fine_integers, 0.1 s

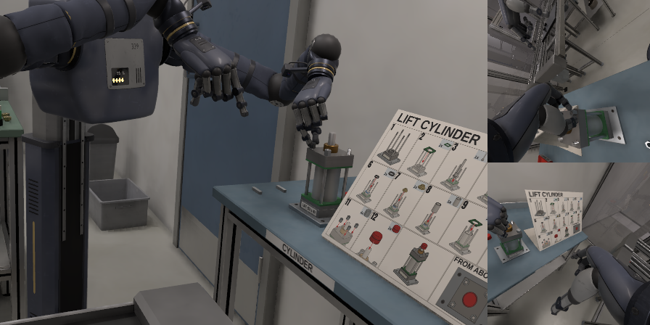R 467 -108 254, 1 26 -97, 100 -5 0, 72, tips 15 -12 123, 15 106 124, 6 44 74, -10 40 66, -21 39 60. L 551 143 170, 34 -1 -94, 6 100 1, 6, tips 17 -33 124, 15 -63 125, 7 -44 63, -9 -41 56, -22 -41 51. Base. Camera 1055 -956 427, -51 82 -26, 84 54 9
46707,-10843,25399,-21380,-20305,-2838,7183,1514,-1230,12299,1547,10552,12379,594,4354,7406,-1013,4035,6609,-2111,3865,5992,55109,14315,17020,881,27950,-13,597,1695,-3265,12381,1523,-6317,12485,661,-4409,6264,-929,-4142,5604,-2177,-4146,5074,0,0,0

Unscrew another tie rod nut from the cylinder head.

46732,-10846,25391,-21378,-20304,-2834,7166,1492,-1200,12307,1539,10564,12396,589,4337,7468,-1021,4064,6594,-2142,3889,6056,55159,14246,16851,7022,27157,-1251,555,1674,-3313,12379,1501,-6177,12516,647,-4457,6267,-932,-4135,5589,-2144,-4144,5078,-4,0,-2
